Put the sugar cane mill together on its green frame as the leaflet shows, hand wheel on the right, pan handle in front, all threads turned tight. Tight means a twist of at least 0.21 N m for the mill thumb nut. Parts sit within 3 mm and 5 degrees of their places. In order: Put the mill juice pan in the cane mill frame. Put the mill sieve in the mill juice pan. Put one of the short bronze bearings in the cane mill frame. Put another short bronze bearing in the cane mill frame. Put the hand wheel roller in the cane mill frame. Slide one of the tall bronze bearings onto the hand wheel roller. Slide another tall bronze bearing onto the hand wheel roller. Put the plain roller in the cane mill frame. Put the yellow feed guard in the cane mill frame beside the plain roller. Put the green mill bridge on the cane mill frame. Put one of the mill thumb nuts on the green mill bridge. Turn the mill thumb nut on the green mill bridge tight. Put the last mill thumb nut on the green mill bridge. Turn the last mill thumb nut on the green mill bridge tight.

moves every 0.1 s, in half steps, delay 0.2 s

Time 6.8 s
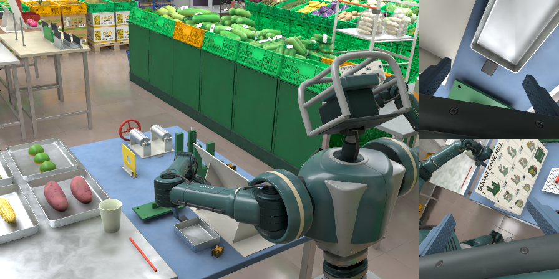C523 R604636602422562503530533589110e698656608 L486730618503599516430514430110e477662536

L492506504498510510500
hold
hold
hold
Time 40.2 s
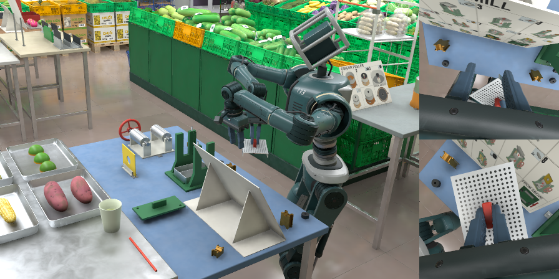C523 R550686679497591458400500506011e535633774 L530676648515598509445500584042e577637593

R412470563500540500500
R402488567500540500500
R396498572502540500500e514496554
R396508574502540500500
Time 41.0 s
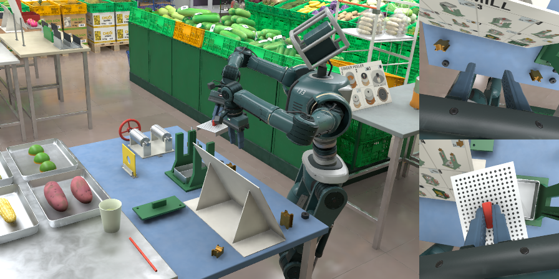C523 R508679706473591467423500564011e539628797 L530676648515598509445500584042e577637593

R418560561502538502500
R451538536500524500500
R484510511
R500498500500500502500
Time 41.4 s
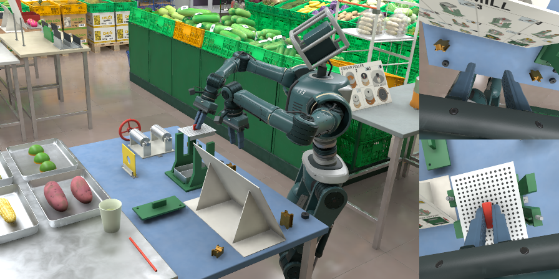C523 R489691719466591477444500583011e539634800 L530676648515598509445501584042e577637593

hold
hold
R500502494500498500500
R502510488
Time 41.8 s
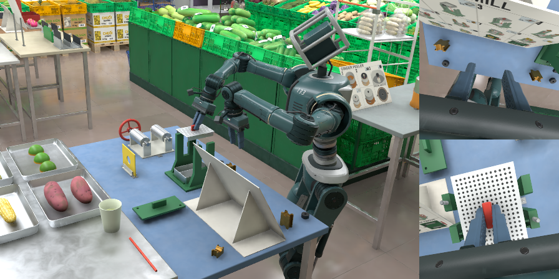C523 R488691720465591477445500584011e539635801 L530676648515598509445500584042e577637593

R502534492
R500558498e494520494
R500568500500498500500
R500568500
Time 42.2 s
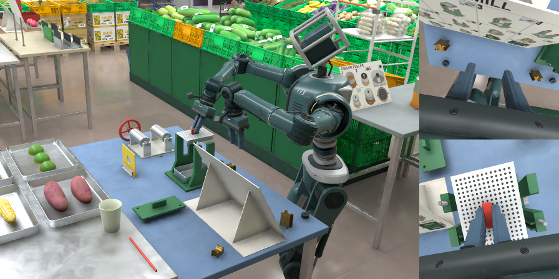C523 R488697718465591477445500583011e538637799 L530676648515598509445500584042e577637593

R500568500
R500568500
R500568500
R502568500
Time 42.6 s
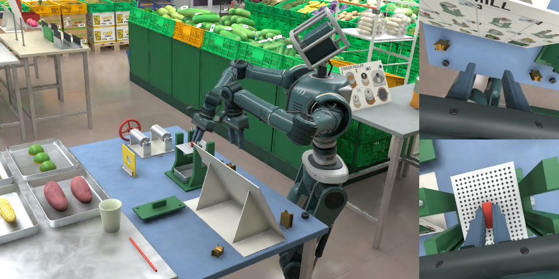C523 R488712718465591477444500583011e537643798 L530676648515598509445501584042e577637593

R502568500
R500564500e496528486
R500538502e498514492
R500510502
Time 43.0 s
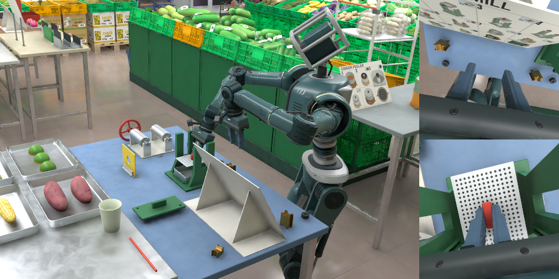C523 R488727718465591476444500583011e536652797 L530676648515598509445501584042e577637593

hold
hold
R500528500502502500500
R500554500
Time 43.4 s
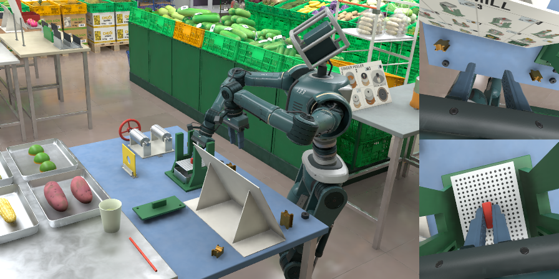C523 R489730718465591476444500583011e536654796 L530676648515598509445501584042e577637593

R500550500
R500530500500500500500
R502514500
R500504500
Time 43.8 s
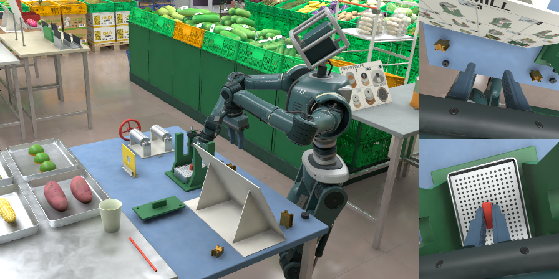C523 R488739718465591477445499583011e536658794 L530676648515598509445501584042e577637593

hold
hold
R500502502500500500511
hold
hold
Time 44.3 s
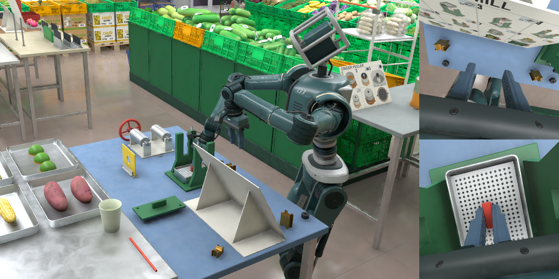C523 R489740718465591477444500583011e536660793 L530676648515598509445500584042e577637593

hold
R500486498
R500464498
R498438500
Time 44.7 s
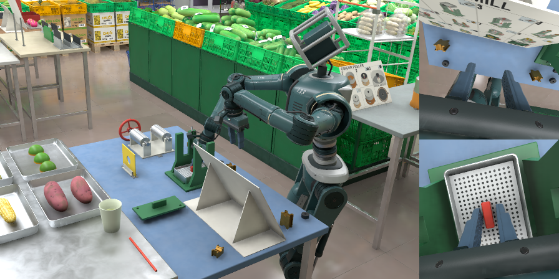C523 R489741718466591477445500583022e536660794 L530676648515598509445500584042e577637593

R500414500
R500402500e502442512 Le500502500
R500400500e504438510
R500402500
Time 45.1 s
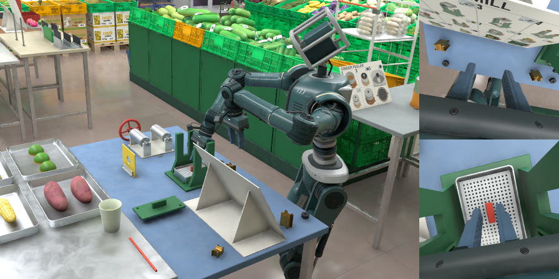C523 R488728718465591477445500583022e536653796 L530676648515598509445501584042e577637593

R500400498
R500400498
R500402500
R500424500
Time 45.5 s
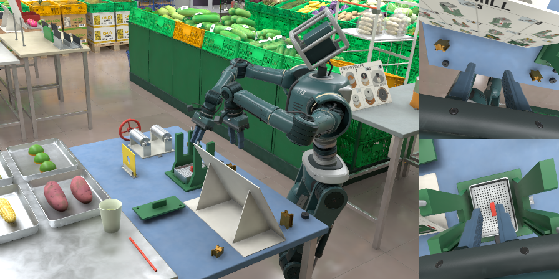C523 R488705718465591477444500583022e537641798 L530676648515598509445500584042e577637593

R500464500
hold
hold
hold
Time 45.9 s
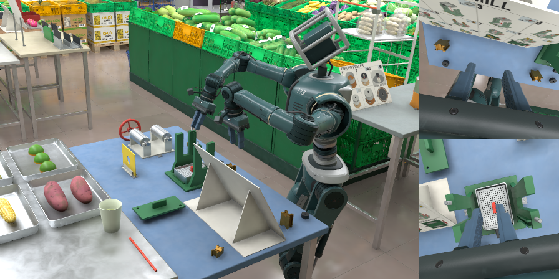C523 R489690718465591478444499583022e539634799 L530676648515598509445500584042e577637593

hold
R494496550500514494530
R489490600500526488500
R488490620500530488500
R490494618500528488500e534494559
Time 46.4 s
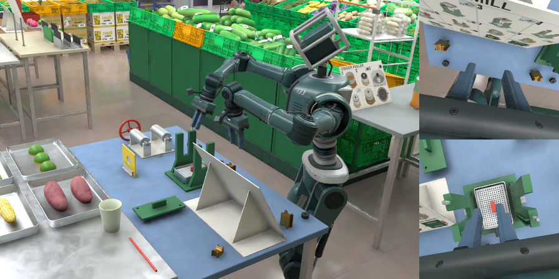C523 R488690722466592479448500585024e540634802 L530677647515598509445500584042e577637593

R488496616502528486500
R488498618502530486500
R490502618502530486500
R490504616502530486500
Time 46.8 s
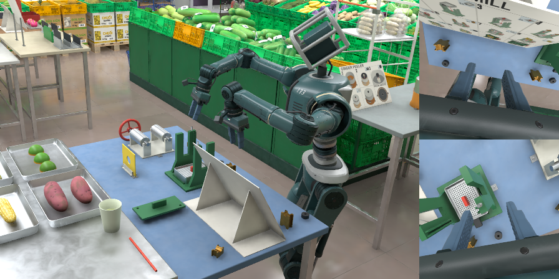C523 R484688748471595486468504595052e547633815 L530676648515598509445500584042e577637593

R490512608502530488500
R491526600500530488500
R493544592500530486500
R493560580502530488500
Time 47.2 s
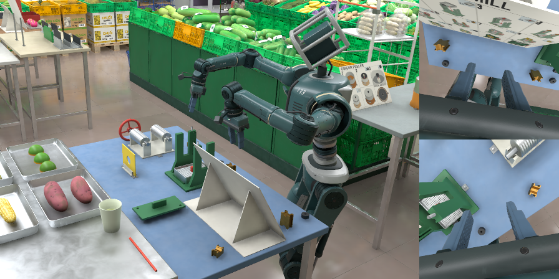C523 R481689774479597493492506599052e553636824 L530676648515598509445500584042e577637593

R494578568502528488500e498522502
R496590558502528488500
R496598552502530488500
R498604552502530488500
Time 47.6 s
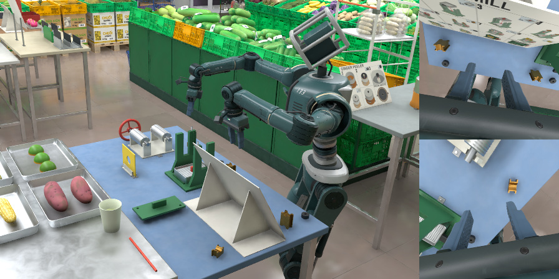C523 R479702792487599497515505599052e554641826 L530676648515598509445500584042e577637593

R498604554502528488500
R498594548502528488500
R499556528
R500518510500504500500
